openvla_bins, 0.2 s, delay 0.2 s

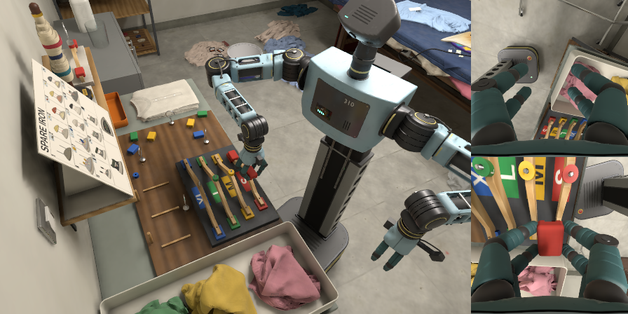R 54 55 1148, -3 66 75, 87 -36 35, 27, tips 18 -20 130, 19 23 131, -19 22 131, -19 -21 130. L 413 261 847, -2 66 75, -74 50 -45, 54, tips 18 35 131, 19 -35 131, -19 -34 131, -19 35 131. Base. Camera 1091, 2 -66 -75

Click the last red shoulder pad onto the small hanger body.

131 149 148 128 127 129 28 128 128 128 128 128 128 128 128 128 128 128 128 128 128 128 128 128 128 124 128 128 128 128 128 128 128 128 128 128 128 128 128 128 128
